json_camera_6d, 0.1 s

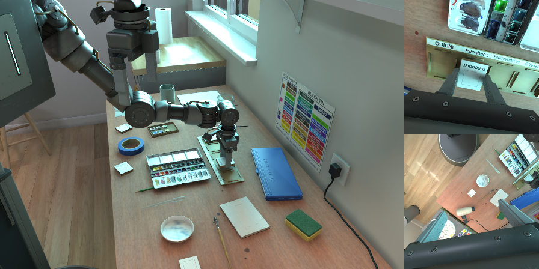R -129 -98 646, 0 85 53, 30 -51 81, 110. L 92 99 1247, 0 85 53, -27 -51 82, 51. Base. Camera 786, 0 -85 -53
{"right": {"position": [-0.129, -0.098, 0.646], "rotation": [-0.954, -0.157, 0.256, 0.300, -0.507, 0.808], "gripper": 0.110}, "left": {"position": [0.092, 0.099, 1.247], "rotation": [-0.963, 0.146, -0.228, -0.270, -0.508, 0.818], "gripper": 0.051}, "base": [0.000, 0.000, 0.000]}

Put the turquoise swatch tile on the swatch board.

{"right": {"position": [-0.129, -0.098, 0.646], "rotation": [-0.954, -0.157, 0.256, 0.300, -0.507, 0.808], "gripper": 0.110}, "left": {"position": [0.092, 0.101, 1.248], "rotation": [-0.963, 0.145, -0.227, -0.269, -0.509, 0.818], "gripper": 0.041}, "base": [0.000, 0.000, 0.000]}
